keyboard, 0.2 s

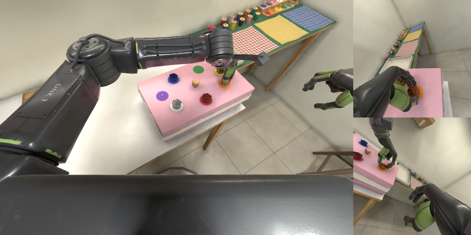R 415 348 258, -1 96 26, -26 -26 93, 43, tips 15 18 124, 24 76 125, 6 76 125, -10 40 66, -21 39 59. L 194 413 386, 16 98 -6, -45 2 -89, 26, tips 14 -26 124, 23 -66 125, 6 -68 125, -10 -43 56, -22 -42 51. Base. Head 0 62. Camera 566, 0 88 47, 100 0 0

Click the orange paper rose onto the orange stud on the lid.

L> f3 x15
